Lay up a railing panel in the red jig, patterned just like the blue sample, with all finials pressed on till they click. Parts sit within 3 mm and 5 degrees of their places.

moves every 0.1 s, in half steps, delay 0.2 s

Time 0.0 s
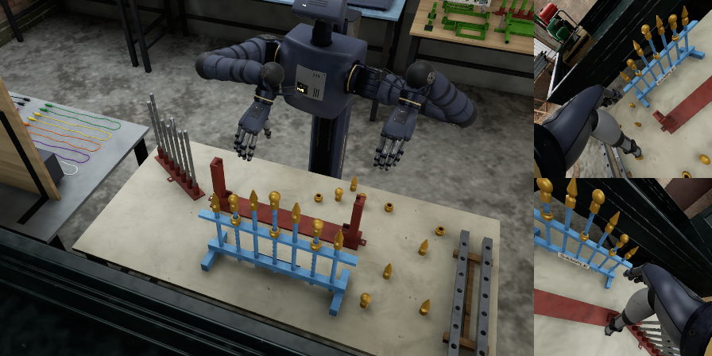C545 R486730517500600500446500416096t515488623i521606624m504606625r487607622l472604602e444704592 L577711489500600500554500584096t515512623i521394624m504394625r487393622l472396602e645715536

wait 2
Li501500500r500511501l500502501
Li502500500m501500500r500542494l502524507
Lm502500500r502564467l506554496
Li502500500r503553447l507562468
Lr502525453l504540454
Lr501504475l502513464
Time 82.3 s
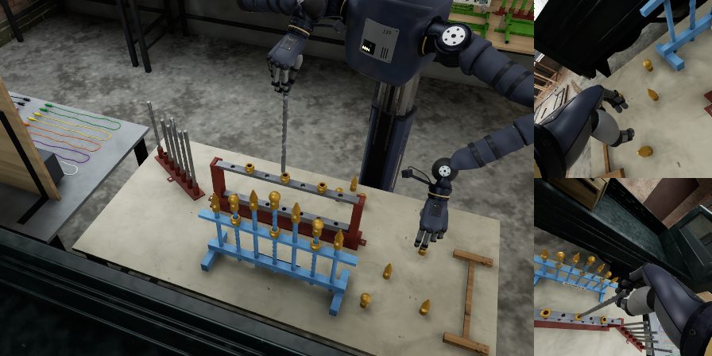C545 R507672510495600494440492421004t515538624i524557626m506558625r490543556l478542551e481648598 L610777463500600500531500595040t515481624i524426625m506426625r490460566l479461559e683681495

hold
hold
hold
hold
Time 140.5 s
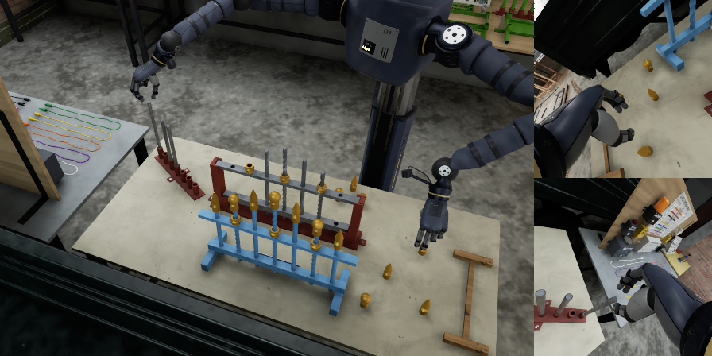C545 R384736593492600497406491468026t515526624i524567625m507568625r490540566l479539559e470672655 L610776463500600500531500595040t515481624i524426625m506426626r490460566l479461559e683680494

R500526500
R500550500
R500552500
R500538500
R500520502
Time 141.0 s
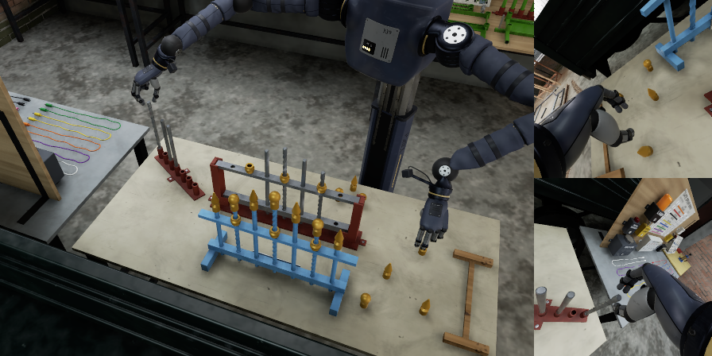C545 R384741593492600497406492468026t515526624i524567625m507568625r490540566l479539559e470674653 L610776463500600500531500595040t515481624i524426625m506426625r490460566l479461559e683680494

hold
hold
Rt500505500i500497500m500496500
Rt500506500i500496500
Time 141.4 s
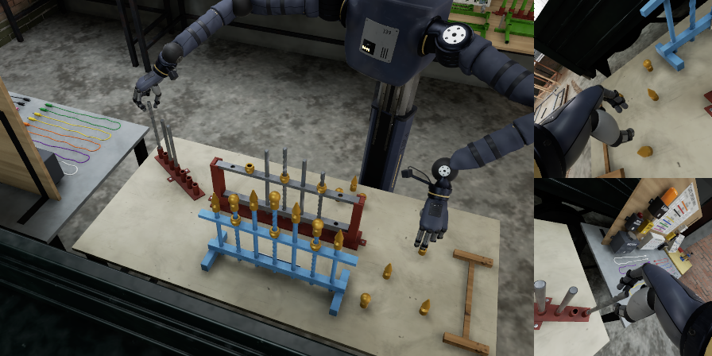C545 R384746594492600497406492468026t515526624i524567625m507568625r490540566l479539559e470676652 L610776463500600500531500595040t515481624i524426625m506426625r490460566l479461559e683680494

Ri500496500m500496500
Rt500505500i500496500m500495500
Rt500504500i500496500
Rt500504500i500496500m500495500
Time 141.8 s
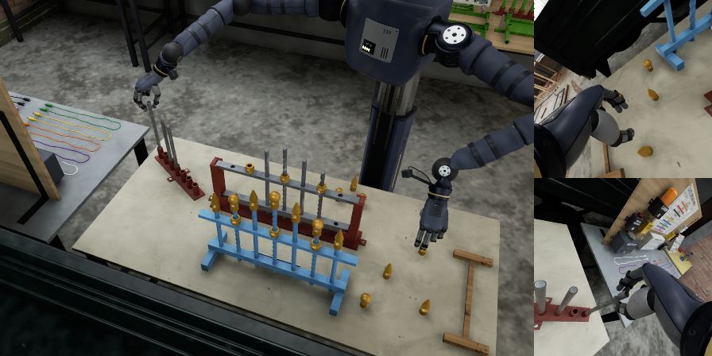C545 R384746593492600497406491468016t515532624i524563625m507563625r490540566l479539559e470676652 L610776463500600500531500595040t515481624i524426625m506426626r490460566l479461559e683680494

Rt500504500i500495500m500495500
Rt500504500i500495500m500495500
Rt500499500i500497500m499500500
Rt501506498i499498499m499499499r500500499
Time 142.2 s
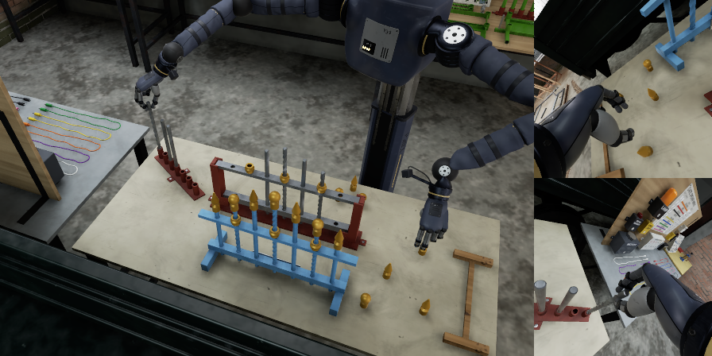C545 R384746594492600497406491468008t515535625i524559625m507559625r490540566l479539559e470676652 L610776463500600500531500595040t515481624i524426625m506426626r490460566l479461559e683680494

Rt501512496i499497498m499497498r500500497l500501498
Rt502514495i499496498m500495497l501500497
Rt501509497m500496498r500500497
Ri498494498r500500497l501500498
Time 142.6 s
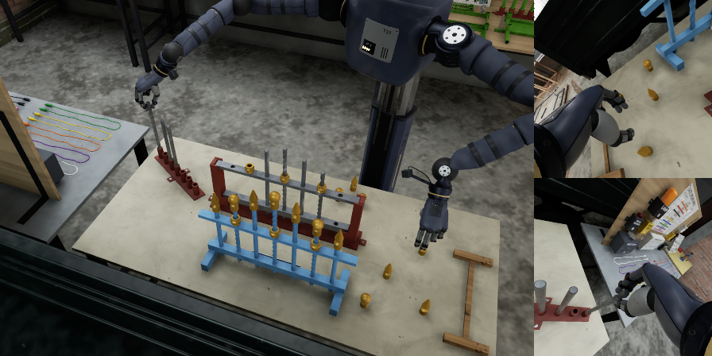C545 R384746594492600497406492468005t515538624i524559625m506557625r490540564l479539558e470676652 L610776463500600500531500595040t515481624i524426625m506426625r490460566l479461559e683680494

Rl500500498
Rt501508498r500500497l500500498
hold
R500496500t501509497i499493498r500501497l500501498
R500478500t501510497m500496499l500501498
R500456500r500501497l500501498
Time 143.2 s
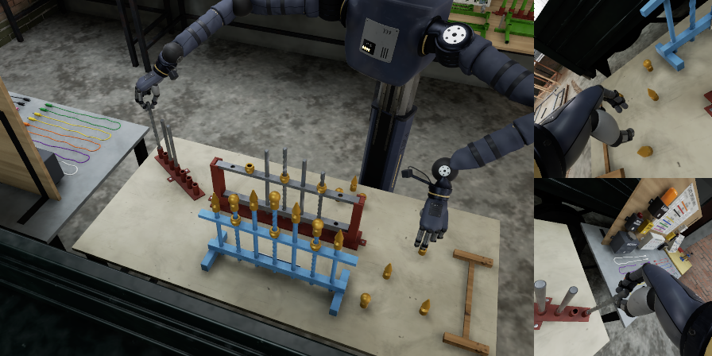C545 R384746594492600497406491468005t515537624i523559625m506557624r490540560l479539554e470676652 L610776463500600500531500595040t515481624i524426625m506426626r490460566l479461559e683680494

R502438500t501512496i499492497m500495498l500501498
R502430500r500501498
R502436500t501513495l500501499
R504446498r499502499
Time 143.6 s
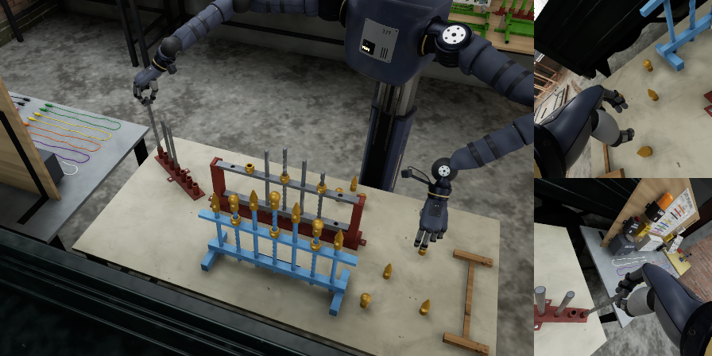C545 R384739593492600497406492468005t515537624i524558625m506556625r490541557l479540552e470674654 L610776463500600500531500595040t515481624i524426625m506426625r490460566l479461559e683680494

R506450498
R512446496
R524440491
R538436487e505474518
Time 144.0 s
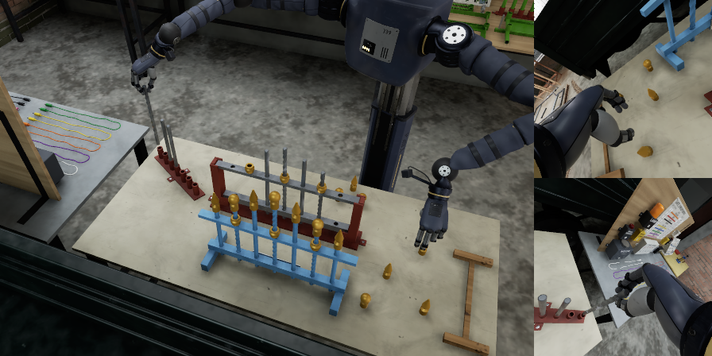C545 R385727593492600497406491468004t515538624i524558625m506556625r490543556l478541551e471670656 L610776463500600500531500595040t515481624i524426625m506426625r490460566l479461559e683680494

R549436480
R561438474
R571442468
R577446463500498500500
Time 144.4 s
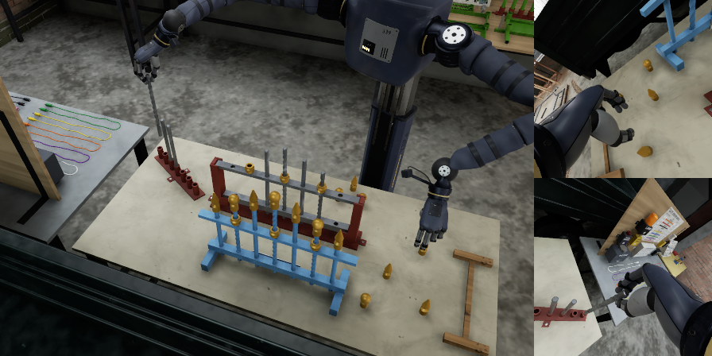C545 R392714590492600497406491468004t515538624i524558625m506556625r490543556l478541551e472665661 L610776463500600500531500595040t515481624i524426625m506426625r490460566l479461559e682680494

R581450457
R582452451502498498500
R582454443
R580458439500498498500e495476474
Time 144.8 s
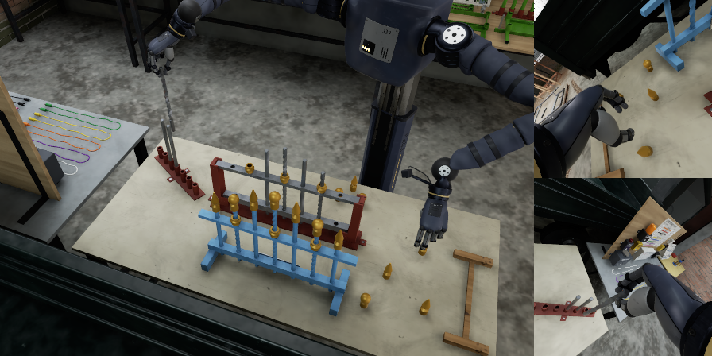C545 R407703583491600497406490468004t515538624i524558625m506556625r490543556l478541551e473662664 L610776463500600500531500595040t515481624i524426625m506426625r490460566l479461559e683680494

R578462435500496500500e493476462
R578466431e492474454
R576468427500496498500
R574468425
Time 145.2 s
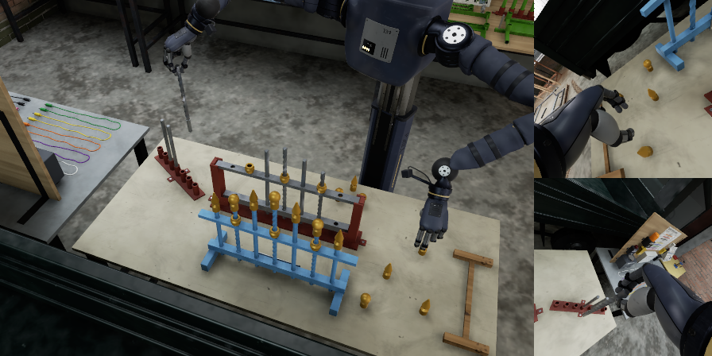C545 R426693568491600497407491466004t515538624i524558625m506556625r490543556l478541551e472657655 L610776463500600500531500595040t515481624i524426625m506426625r490460566l479461559e682680494

R576472425500498500500t502512496i498492497
R576476425500496500500
R578482425
R580484427500496498500
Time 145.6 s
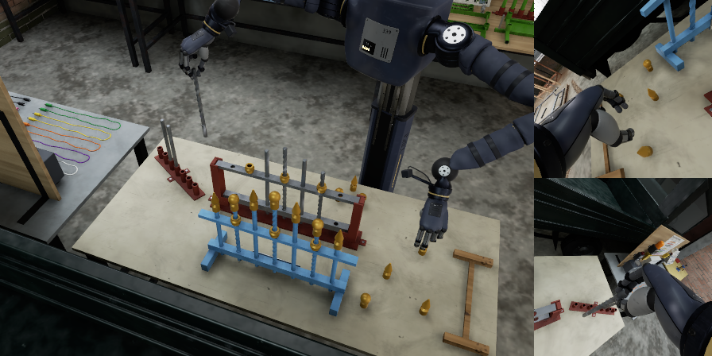C545 R440688554492600497407491464004t515538624i524558625m506556625r490543556l478541551e471653645 L610776463500600500531500595040t515481624i524426625m506426626r490460566l479461559e682680494

R582490429e511474426
R580496433500498500500
R578498439500498500500
R572498446500496500500
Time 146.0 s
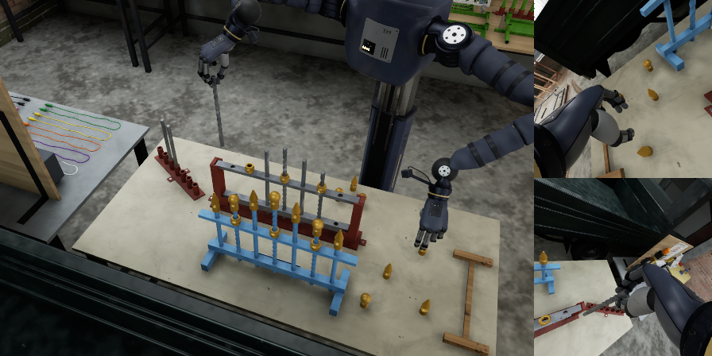C545 R457685538492600497408492462004t515537624i524558625m506556625r490543556l478541551e472648629 L610777463500600500531500595040t515481624i524426625m506426626r490460566l479461559e682680494

R561498456
R549498466
R537498477
R526500485
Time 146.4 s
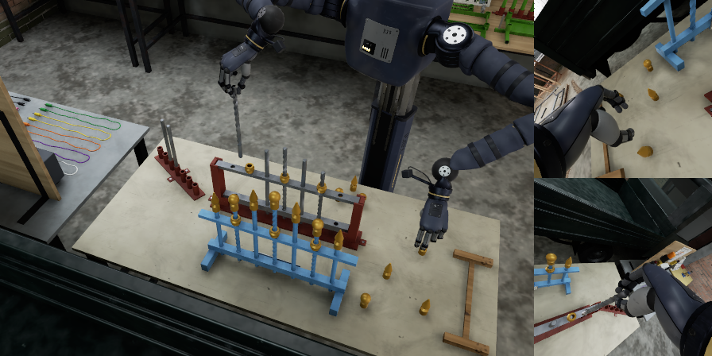C545 R472685526492600497409492460004t515537624i524558625m506556625r490543556l478541551e475645615 L610777463500600500531500595040t515481624i524426625m506426625r490460566l479461559e682680494

R514506492
R506512496
R502510500
hold
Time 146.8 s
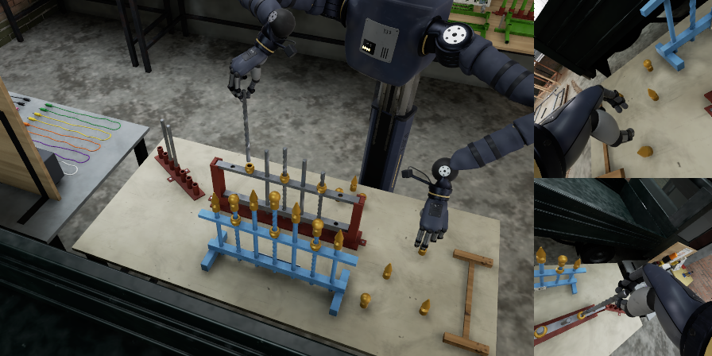C545 R478686522492600497409492460004t515537624i524558625m506556625r490543556l478541551e477645610 L610777463500600500531500595040t515481624i524426625m506426626r490460566l479461559e682680494

hold
hold
hold
hold
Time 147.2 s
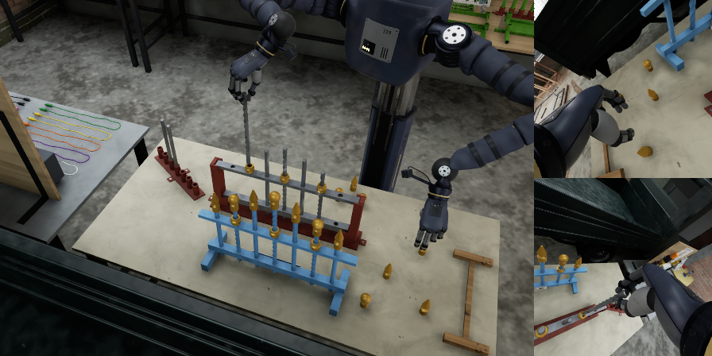C545 R478688521492600497409492460004t515537624i524558625m506556625r490543556l478541551e477645610 L610776463500600500531500595040t515481624i524426625m506426625r490460566l479461559e682680494

hold
hold
hold
R502496502t503512496
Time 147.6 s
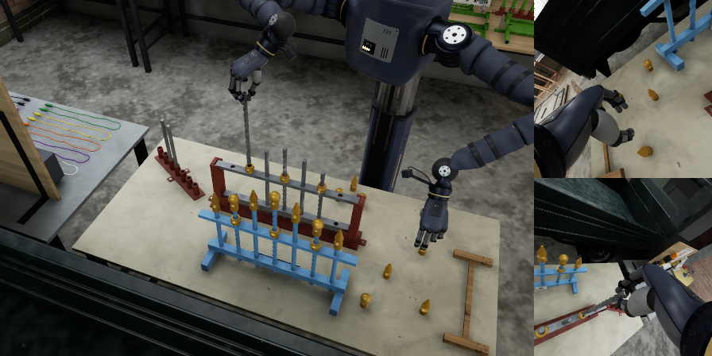C545 R478688521492600497409492460004t515537624i524558625m506556625r490543556l478541551e477645610 L610777463500600500531500595040t515481624i524426625m506426625r490460566l479461559e682680494

hold
hold
hold
R500502502
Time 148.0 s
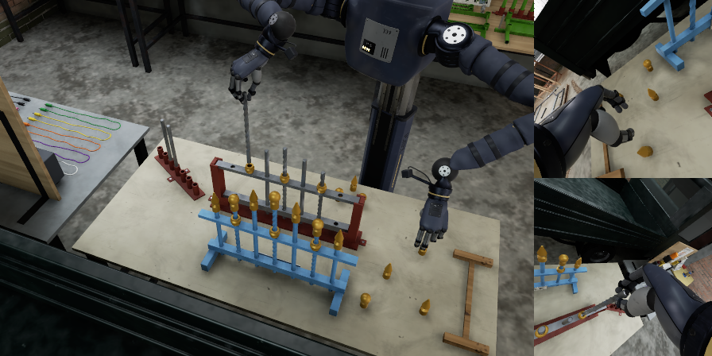C545 R478687522492600497409492460004t515537624i524558625m506556625r490543556l478541551e477645610 L610777463500600500531500595040t515481624i524426625m506426625r490460566l479461559e682680494

R500506502
R500508502
R502506502
R502506502
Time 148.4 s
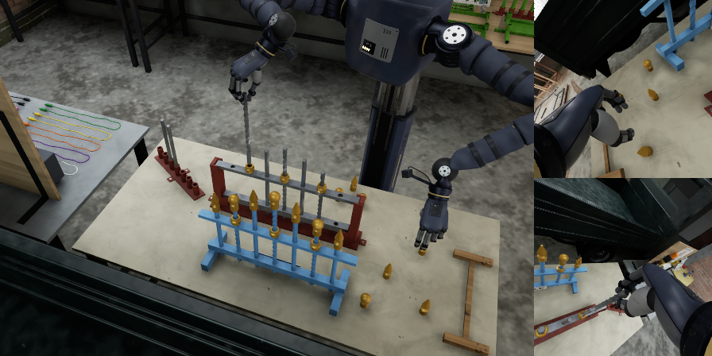C545 R478688522492600497409492460004t515537624i524558625m506556625r490543556l478541551e477646610 L610777463500600500531500595040t515481624i524426625m506426626r490460566l479461559e682680494

R502506502
R500510502
R500514502
R500510500
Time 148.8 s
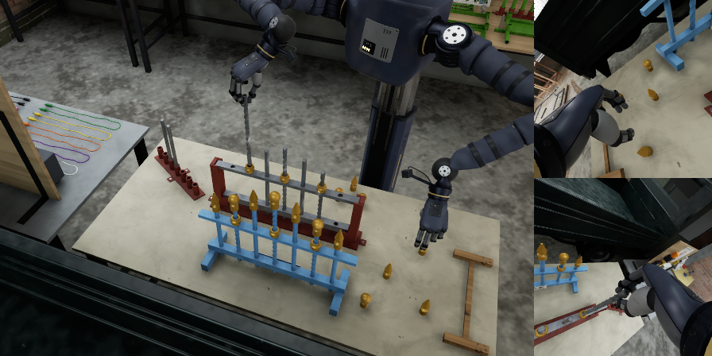C545 R478690522492600497409492460004t515537624i524558625m506556625r490543556l478541551e476646610 L610777463500600500531500595040t515481624i524426625m506426626r490460566l479461559e682680494

hold
hold
hold
R502516502
